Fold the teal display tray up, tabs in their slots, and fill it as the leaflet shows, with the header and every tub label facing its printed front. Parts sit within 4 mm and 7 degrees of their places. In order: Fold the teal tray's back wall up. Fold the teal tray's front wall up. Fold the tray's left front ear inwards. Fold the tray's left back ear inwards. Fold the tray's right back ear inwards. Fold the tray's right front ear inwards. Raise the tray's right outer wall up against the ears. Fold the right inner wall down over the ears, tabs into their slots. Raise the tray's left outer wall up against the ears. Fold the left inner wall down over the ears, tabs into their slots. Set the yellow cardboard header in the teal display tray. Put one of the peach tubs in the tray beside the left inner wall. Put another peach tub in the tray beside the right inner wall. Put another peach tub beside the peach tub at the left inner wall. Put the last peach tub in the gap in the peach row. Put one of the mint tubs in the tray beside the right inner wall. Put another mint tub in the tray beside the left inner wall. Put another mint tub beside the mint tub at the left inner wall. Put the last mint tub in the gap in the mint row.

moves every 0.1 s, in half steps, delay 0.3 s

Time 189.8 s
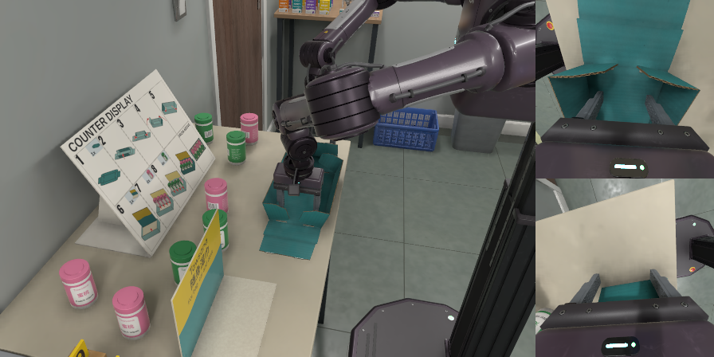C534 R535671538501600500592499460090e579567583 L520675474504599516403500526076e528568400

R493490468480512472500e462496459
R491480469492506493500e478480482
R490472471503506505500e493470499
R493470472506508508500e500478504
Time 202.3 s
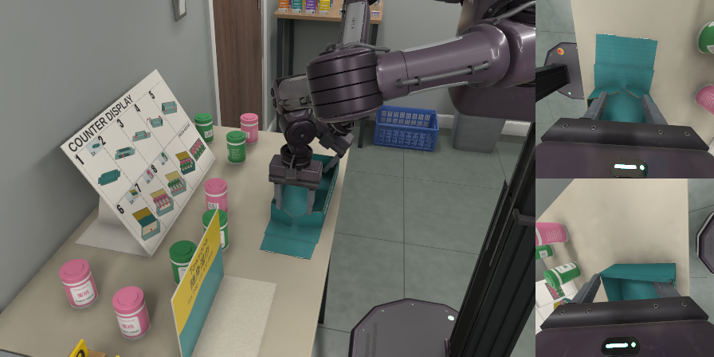C534 R531666519455588518581548466089e564561568 L516664460499600501404499527062e528559395

R501518506497498484500
R501522506497500486500
R500524504
R500526504497502488500
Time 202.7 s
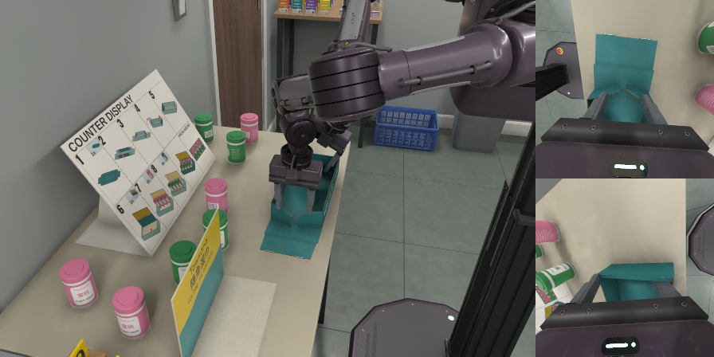C534 R531666519461591515584542466090e565560570 L516664460499600501404499526061e528559396

hold
hold
hold
R499524503497502490500
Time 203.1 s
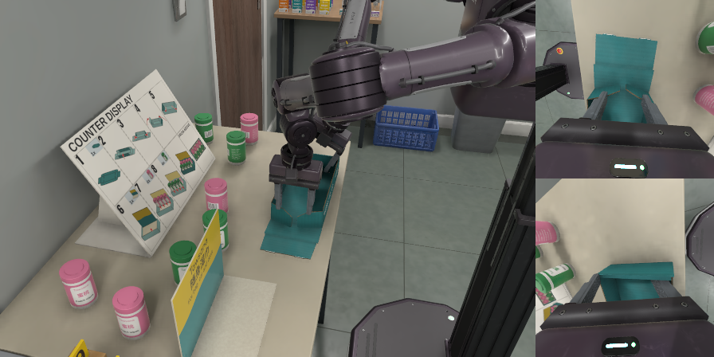C534 R531666519462591515584541465090e565560569 L516664460499600501404499526061e528559396

R498520501500506496500
R496512497503508501500
R496504493501508502500
R495494489499504498487
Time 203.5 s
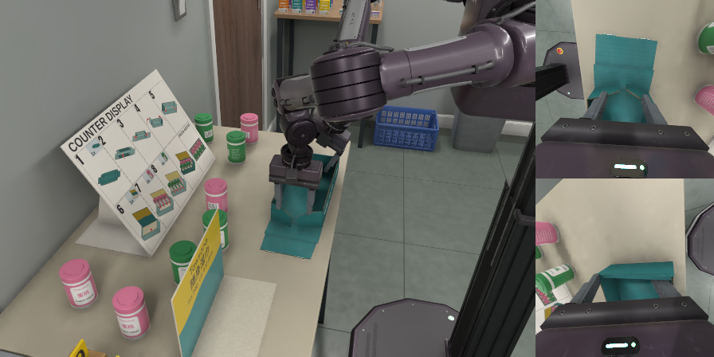C534 R530667518460590517582544464090e564561568 L516664460499600501404499526061e528559396

R493478481494494487500e497476504
R494468478489486477500
R497476484491488482500
hold
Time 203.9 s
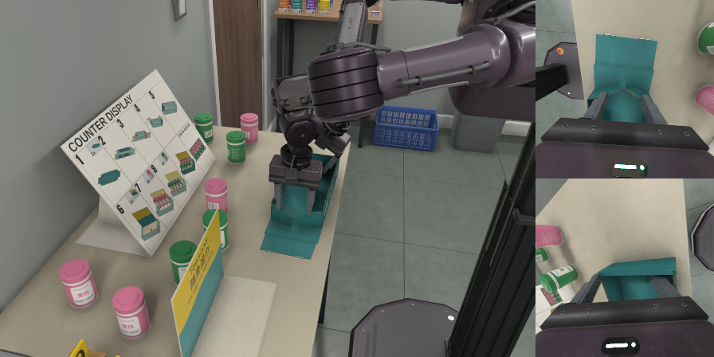C534 R529665516461590518582543462090e563560566 L516664459499600501404499526061e528559395

hold
hold
hold
hold
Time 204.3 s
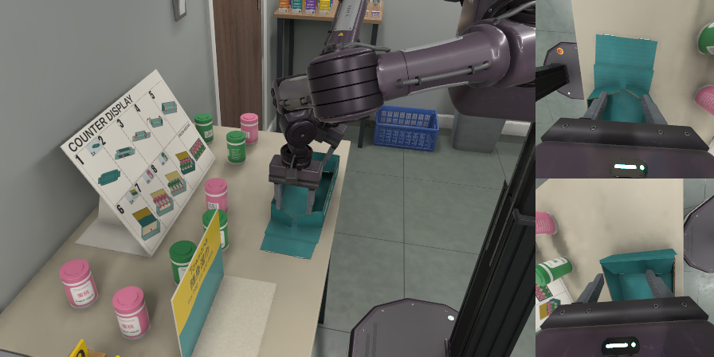C534 R528662514468594512587534465076e564557568 L516664459499600501404499526061e528559395

L505514496499500498512
hold
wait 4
L507518496499500498512
hold
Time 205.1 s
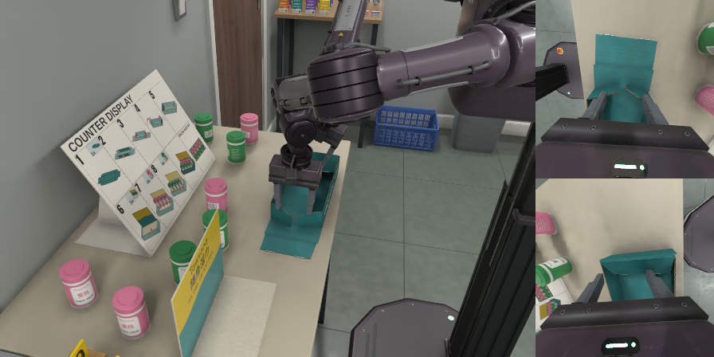C534 R529662514468594512587535465076e564557568 L516663459499600501404499526073e528559395

L508518498
hold
L508518498499500498512
L508516498
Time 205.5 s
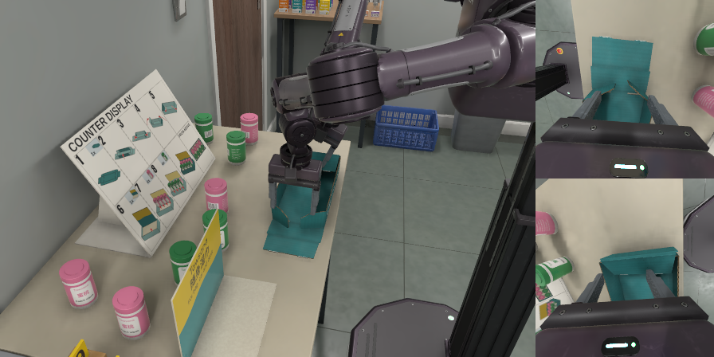C534 R529662514468594512587534465076e564557568 L516663459499600501403499526084e528559395

hold
hold
hold
hold
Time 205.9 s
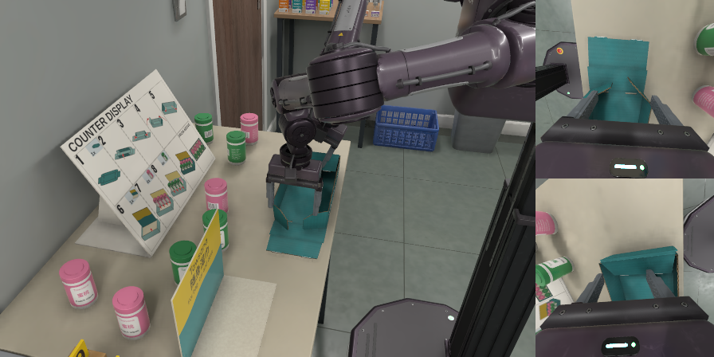C534 R528662514468594512587534465076e564557568 L516663459499600501403499526095e528559395

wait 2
R510506506503506505514 L510516497499500498497
R517512512505512511500 L512516497499500498495
R516516514509512513500
R510514515509510513500 L513516496
R506510513505504511500
R503506512504498507500
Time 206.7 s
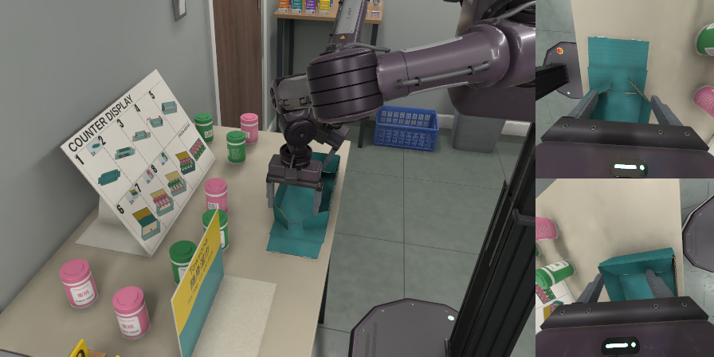C534 R530664516464592517583540461076e563560566 L516663459499600501403499526095e528559395

R503504512502494504500
R503504510500492500500
R501504506500490500500
R500502504501488502500
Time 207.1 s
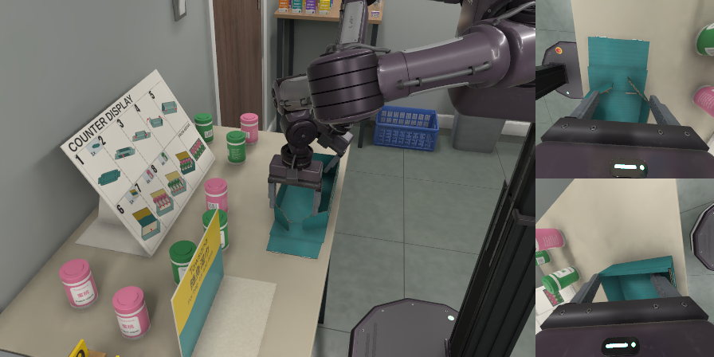C534 R531666519458588521579547461090e563561566 L516663459498600501403498526090e528559394

R502500504
hold
hold
R502504504501496497500
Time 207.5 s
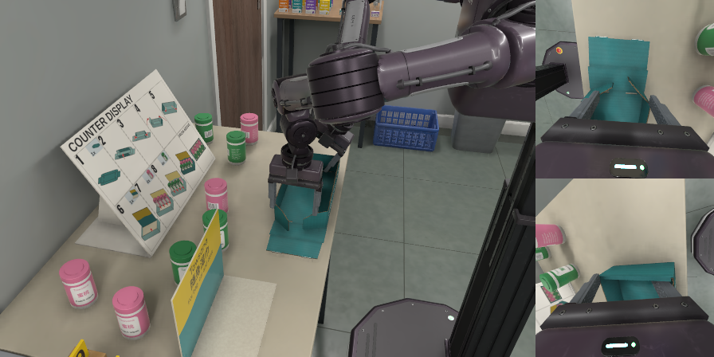C534 R531666519456588517582547467090e565560569 L516663459499600501403498526090e528559394

R502508504498496492500
R503512505497496488500
R503516505497498486500
R503518505497500486500e498500496
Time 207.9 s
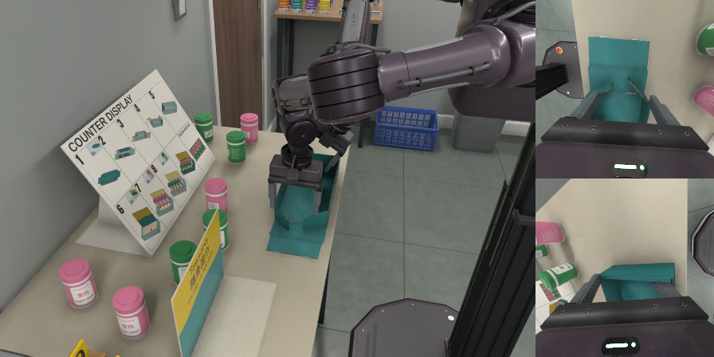C534 R531667519457589516583546468090e565559570 L516663459499600501403498526090e528559394

R503520505496500487500e499498498
R502520504497502488500e499504498
R502522504
hold
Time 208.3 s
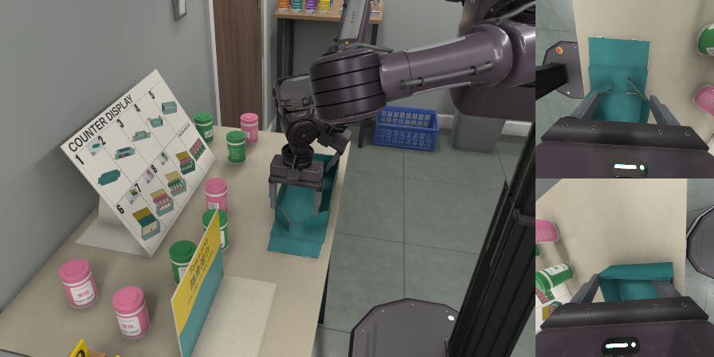C534 R531667519461591514585541468091e565558570 L517663459499600501403498526090e528559395

hold
R503516501500506496500
R503510496502510504500
R501502493502508504500
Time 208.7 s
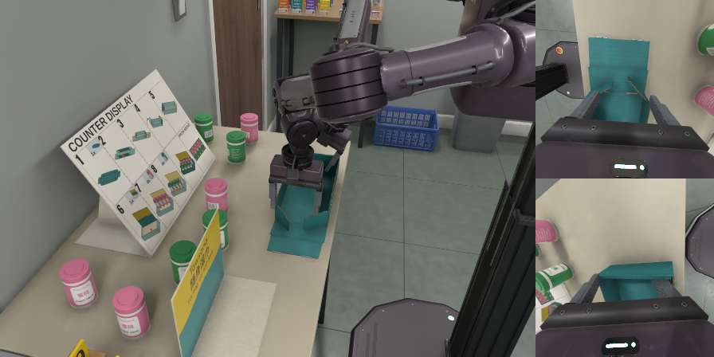C534 R531667519462591514585541467091e565558570 L517663459499600501403498526089e528559395

R501490488500504500486
R499476480496496487500
R497468477490486476500
R497476484491488482500
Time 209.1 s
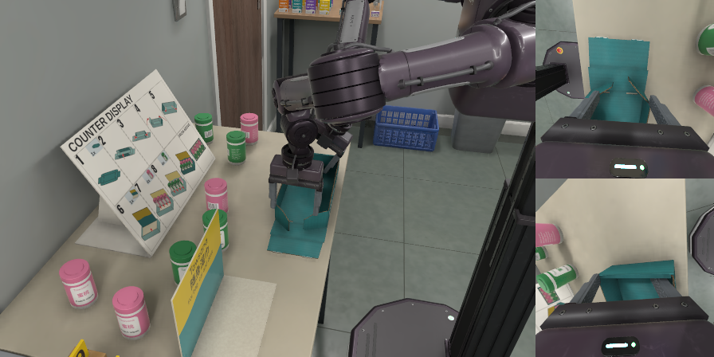C534 R530667519458589518582545464090e563560567 L517663459499600501403498526090e529559394

R500492496496496493500
R500500500
hold
hold
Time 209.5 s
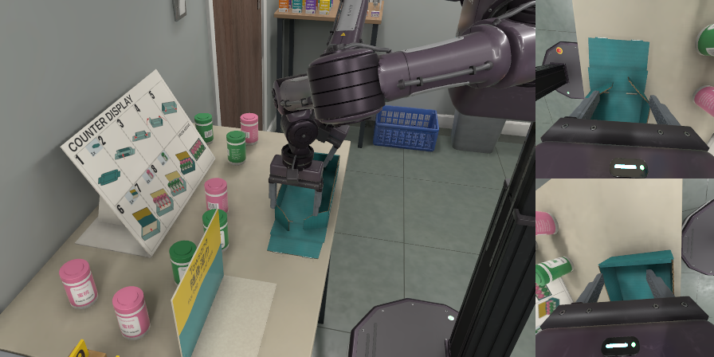C534 R530662515468594511588534468076e564556569 L517663459498600501403498526090e528559394

hold
R505500484486492485500 L508490498
R509498469472484469500 L508468498
R511492463464482464500e519496526 L504460503
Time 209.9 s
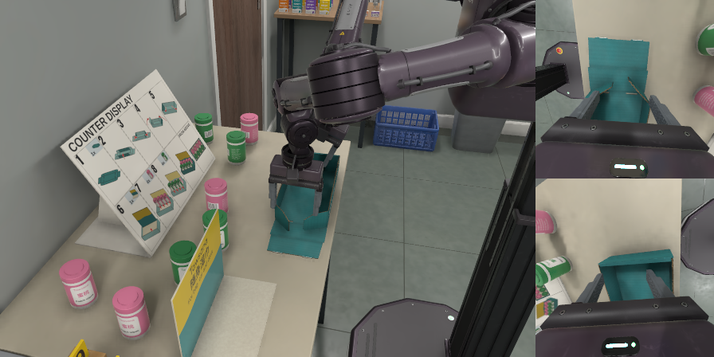C534 R530662515468594511588534468076e564556569 L517663459498600501403498526090e528559394

R512496465465484466500e512502514 L504472500
R507524479479490479500e498516496
R505554491492496493500e495536489 L502496499
R504562498e493540486
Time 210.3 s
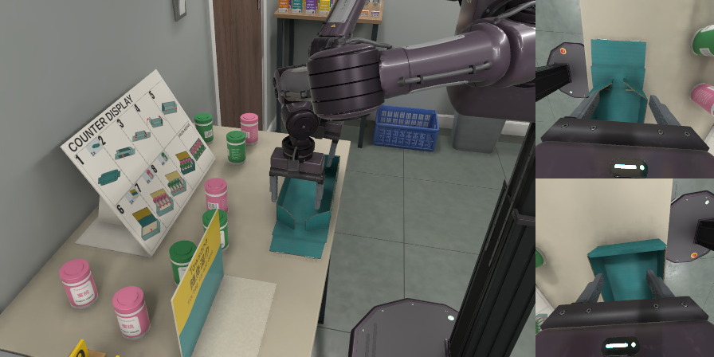C534 R532662508493599487597504475076e568556574 L517657459500600501403500526090e529556393

R501552502
R503540501
R504528498
R504522500
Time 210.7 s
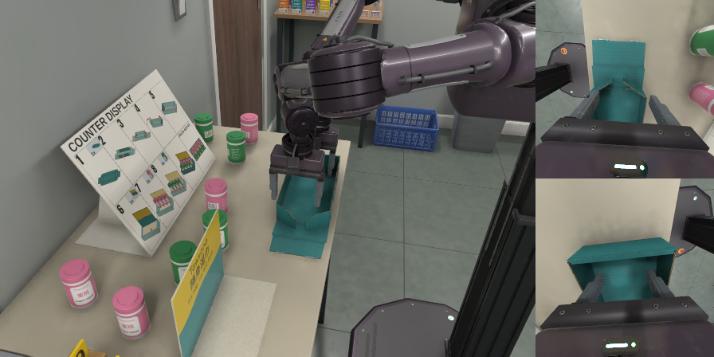C534 R532673507497598483597499477076e567563571 L517657459500600500403500526090e529556393

hold
hold
hold
hold
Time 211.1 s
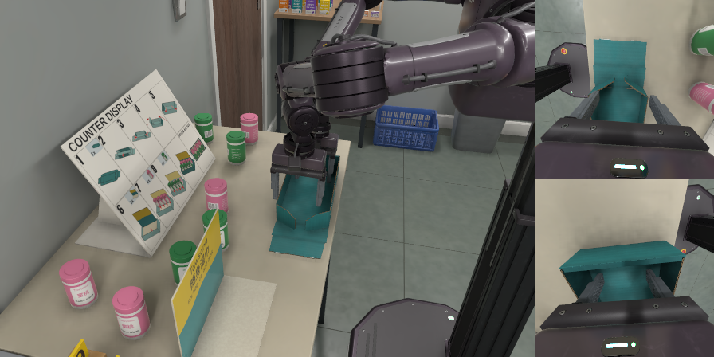C534 R532675507496598483597500476076e567564571 L518656459500600500403500526090e529556393

hold
hold
L501498502
hold
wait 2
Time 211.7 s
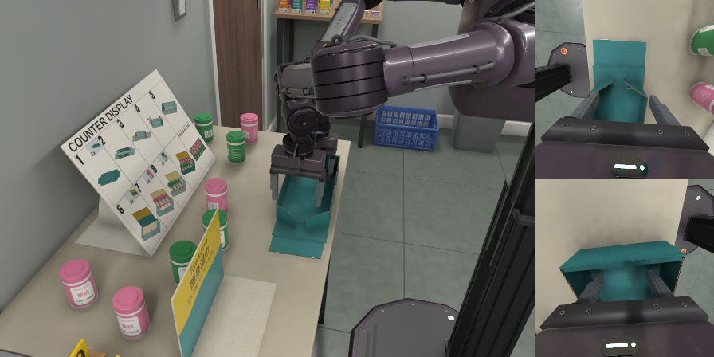C534 R532675507496599483597500477076e567564571 L518657459500600500403500526090e529556393

L503504487500498500460
L504506476500498500460
L506506471500498500460
L506506471500496500500e508498480
L506506471500496500500e509496478
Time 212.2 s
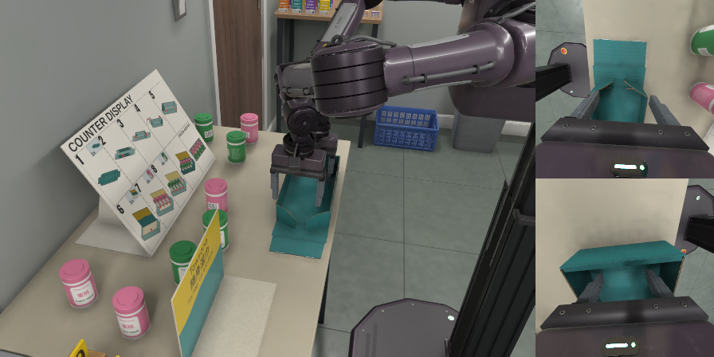C534 R532675507496598483597500477076e567564571 L518657457500600500403500525090e529556391

L505510473500496500460e508498480
L499530480500498500471
L497552488
L497558499
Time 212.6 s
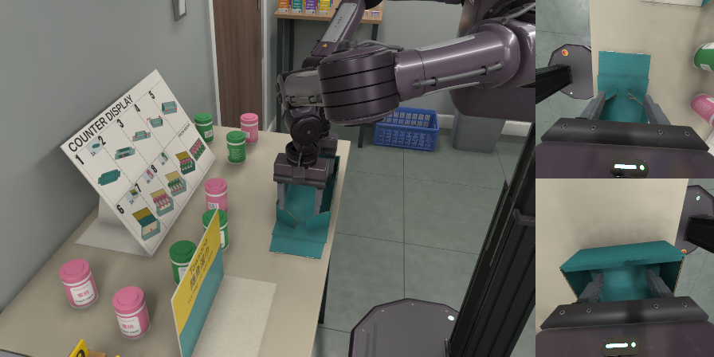C534 R532675507496599483597500477076e567564571 L519658451500600500403500523054e532556386

L503552510
L506534526
L510516538
L510504542
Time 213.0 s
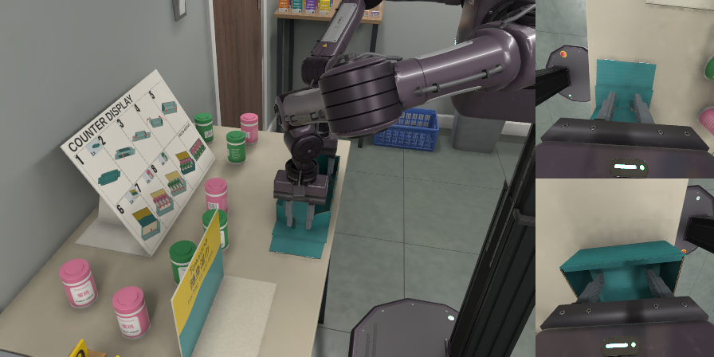C534 R532675507496599484597500477076e567564571 L519669449500600500403500522032e531562388

L510502539
L506500526
L502498508
L497490486
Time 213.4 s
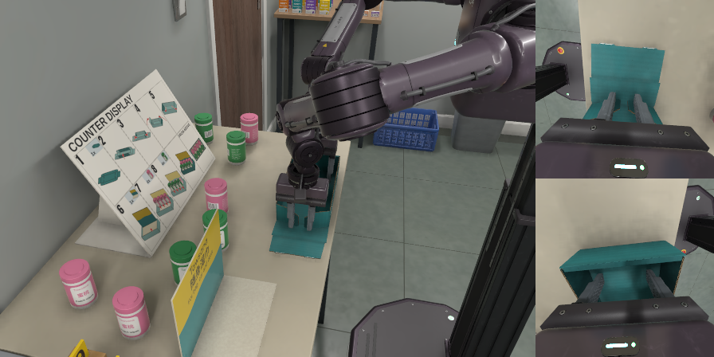C534 R532675507496599483597500477076e567564571 L521673457500600500403500522032e529565395

L495478467500500500527
L491462460e510470462
L492452461e511464463
L495468476
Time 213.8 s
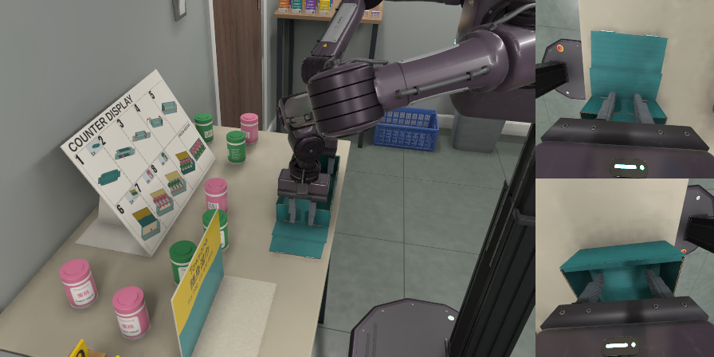C534 R532675507496598483597500477076e567564571 L521671457500600500402500522032e529563393

L498490492
hold
hold
hold
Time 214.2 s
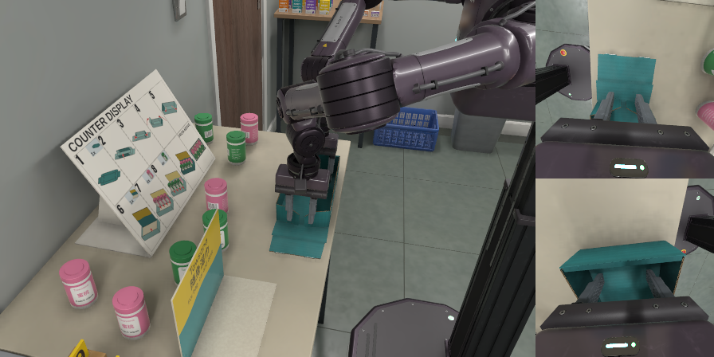C534 R532675507496599483597500477076e566564570 L520664450500600500403499522052e531558387

hold
L484502454500490504530
L468502409501480511500
L463504389502478513500
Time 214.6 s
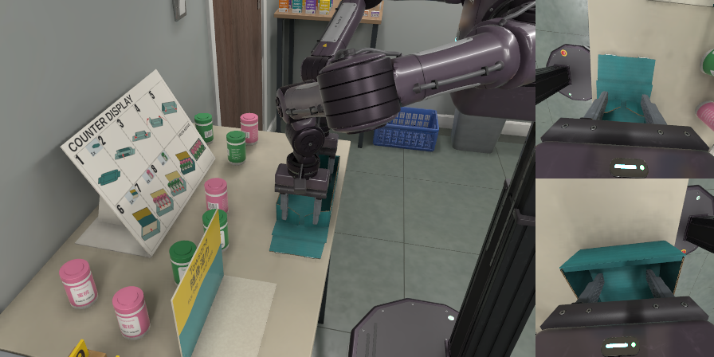C534 R532675507496599483597500477076e566563570 L519664451500600500402500522059e531558387

L468508398502478513500
L480536441502484508500e525506465
L495560485500490504500
L498548505
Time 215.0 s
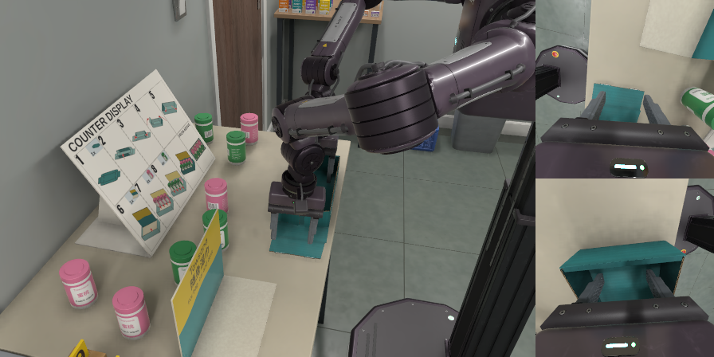C534 R532675507496599484597500477076e567563570 L512665429491600501401491507082e541557370

L501522511499498503500
L506506517
L509502522
L504502518
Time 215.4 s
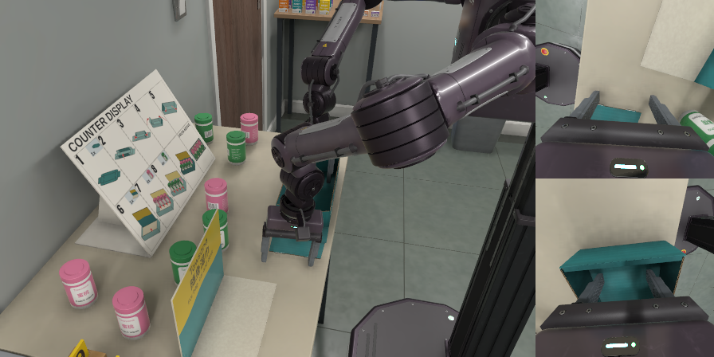C534 R532675507496599483597500477076e567564571 L511674428489599500401489502089e541561372

L503500514502498499500
L503496514
L503492514
L503484514504498498500
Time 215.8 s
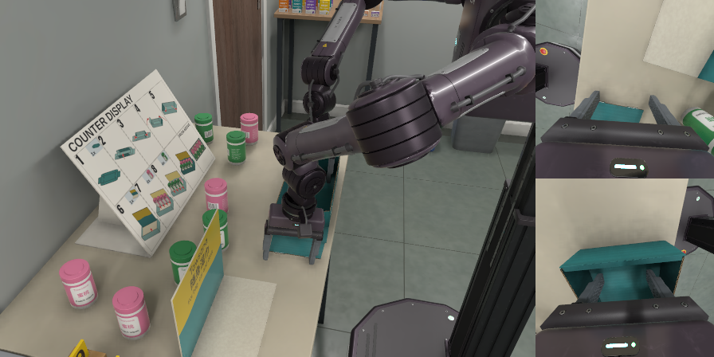C534 R532675507496599484597500477076e566564570 L512674429489599499401489502089e539561373

L503480516
L504476518504498498500
L503474521503498496500
L505476524
